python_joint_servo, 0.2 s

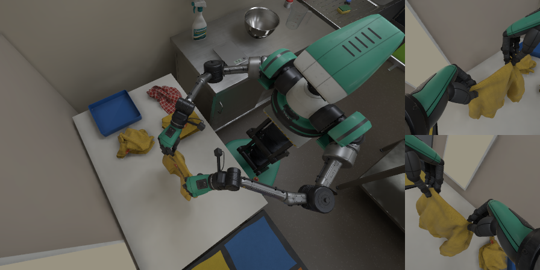R joints 78 39 -57 83 63 -65 25, 650 -144 1093, 12 18 -98, 95 26 16, 0, tips 14 41 125, 23 52 126, 3 53 127, -13 47 122, -27 49 109. L joints 85 27 -70 77 66 -55 41, 650 -1 1088, 6 -37 -93, -96 25 -16, 1, tips 13 -35 125, 22 -52 126, 1 -51 127, -12 -47 122, -28 -49 109. Torso joints 292. Base. Camera 743 164 1916, -28 -34 -90, -83 55 5
right.servo_j([1.359, 0.684, -0.991, 1.455, 1.102, -1.127, 0.430])
right.gripper.move(0.000)
right.move_thumb(0.014, 0.041, 0.125)
right.move_index(0.023, 0.052, 0.126)
right.move_middle(0.003, 0.053, 0.127)
right.move_ring(-0.013, 0.047, 0.122)
right.move_little(-0.027, 0.049, 0.109)
left.servo_j([1.478, 0.464, -1.214, 1.348, 1.150, -0.956, 0.713])
left.gripper.move(0.001)
left.move_thumb(0.013, -0.035, 0.125)
left.move_index(0.022, -0.052, 0.126)
left.move_middle(0.001, -0.051, 0.127)
left.move_ring(-0.012, -0.047, 0.122)
left.move_little(-0.028, -0.049, 0.109)
torso.move(0.292)
base.move(0.000, 0.000, 0.000)

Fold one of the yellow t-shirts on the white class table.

right.servo_j([1.384, 0.593, -1.004, 1.330, 1.078, -1.089, 0.394])
right.move_thumb(0.019, 0.076, 0.107)
right.move_index(0.019, 0.033, 0.117)
right.move_middle(0.005, 0.040, 0.120)
left.servo_j([1.477, 0.430, -1.188, 1.221, 1.194, -0.925, 0.595])
left.gripper.move(0.000)
left.move_thumb(0.019, -0.072, 0.107)
left.move_index(0.019, -0.033, 0.117)
left.move_middle(0.005, -0.038, 0.121)
